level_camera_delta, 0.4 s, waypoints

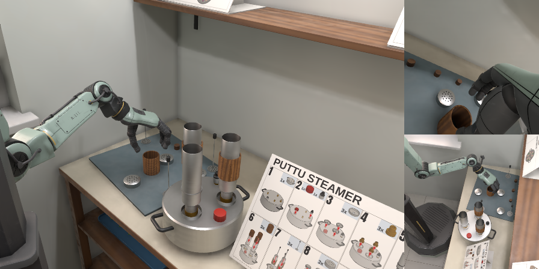R -160 631 1042, 13 99 4, 93 -14 34, 71, tips 19 11 148, 27 101 150, 6 101 150, -16 101 146. Base. Camera 752, 2 49 87, 100 -3 0

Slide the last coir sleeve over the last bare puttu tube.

R501550500500500500499t500500500i500500500m500500500r500500500 B500500500
